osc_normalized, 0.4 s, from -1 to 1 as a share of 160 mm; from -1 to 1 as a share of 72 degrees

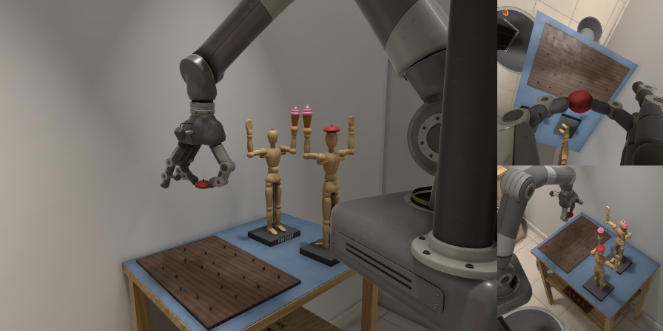R 531 276 253, 3 3 -100, 77 64 5, 35, tips 0 -30 158, 30 100 174, 0 28 159, -30 110 169. Camera -278 472 454, 91 -36 -19, -37 -93 -3

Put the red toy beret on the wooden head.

[0.172, -0.320, 0.472, -0.001, -0.003, -0.073, 0.73, 0.000, 0.000, 0.000, 0.000, 0.000, 0.000, 0.000, 0.000, 0.000, 0.000, 0.000, 0.000]
